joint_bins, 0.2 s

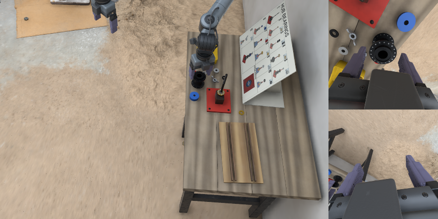R joints 29 -8 -14 65 1 -95 15, 579 -93 1096, 0 0 -100, 0 -100 0, 94. L joints -5 -10 10 81 28 -72 25, 360 275 901, 0 0 -100, 89 -46 0, 73. Torso joints 736. Base. Camera 1227 813 2153, -41 -35 -84, -70 72 5

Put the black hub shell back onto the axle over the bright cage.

128 128 128 128 128 128 128 255 131 126 133 119 124 135 129 197 128 128 128 128
